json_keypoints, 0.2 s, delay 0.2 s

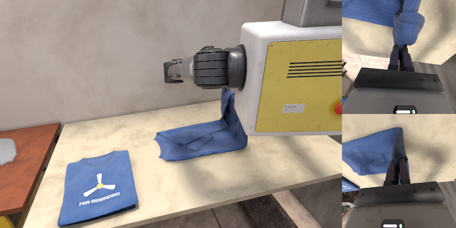R 509 99 227, -1 0 -100, 27 -96 0, 8. L 305 42 229, 0 0 -100, 27 -96 0, 7. Base. Camera -579 308 688, 87 7 -49, 5 -100 -6
{"right": {"points": [509.9, 99.0, 346.7, 505.3, 112.7, 226.8, 512.8, 85.7, 226.7]}, "left": {"points": [305.0, 42.0, 348.8, 308.5, 29.1, 228.8, 301.0, 55.6, 228.9]}, "base": [0.0, 0.0, 0.000]}

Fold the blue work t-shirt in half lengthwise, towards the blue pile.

{"right": {"points": [503.8, 120.4, 366.5, 499.7, 133.2, 246.5, 506.5, 108.3, 246.4]}, "left": {"points": [299.1, 63.3, 367.0, 302.1, 51.3, 247.0, 295.1, 76.1, 247.1]}, "base": [0.2, -0.2, 0.000]}
